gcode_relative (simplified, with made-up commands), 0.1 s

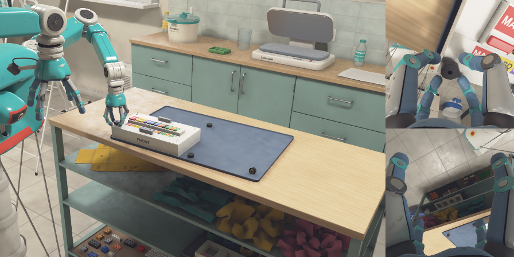R 391 -150 367, 0 0 -100, 0 100 0, 126, tips 0 -73 123, 72 0 123, 0 72 123, -72 0 123. L 285 429 77, 0 1 -100, 59 81 0, 37, tips 0 26 123, 25 0 123, 0 -25 123, -26 0 123. Base. Camera 969 -1023 756, -22 89 -40, 97 26 4

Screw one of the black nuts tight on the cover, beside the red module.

T2 G91 G1 X0.0 Y0.0 Z0.0 A0.0 B0.0 C12.7 S37.3
